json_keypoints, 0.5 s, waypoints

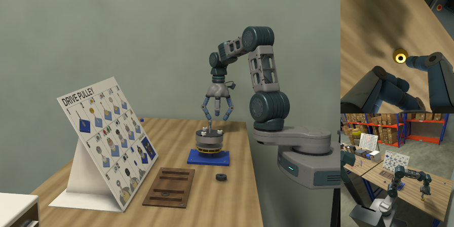R 337 -373 80, 0 0 -100, 26 96 0, 0, tips 0 16 134, 35 0 158, 0 -19 99, -35 0 158. Base. Camera 776 1394 473, -12 -97 -21, -99 12 1
{"arm": {"points": [337.0, -373.6, 199.6, 334.6, -383.0, 79.6, 339.9, -363.7, 79.6], "thumb": [0.0, 16.2, 134.2], "index": [35.4, 0.0, 157.7], "middle": [0.0, -19.0, 99.4], "ring": [-35.4, 0.0, 157.6]}, "base": [0.0, 0.0, 0.000]}

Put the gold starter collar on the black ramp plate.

{"arm": {"points": [337.0, -373.6, 199.5, 314.0, -457.7, 79.3, 360.4, -289.0, 79.8], "thumb": [0.0, -88.6, 158.6], "index": [90.1, 0.0, 158.1], "middle": [0.0, 89.1, 158.5], "ring": [-89.7, 0.0, 158.0]}}
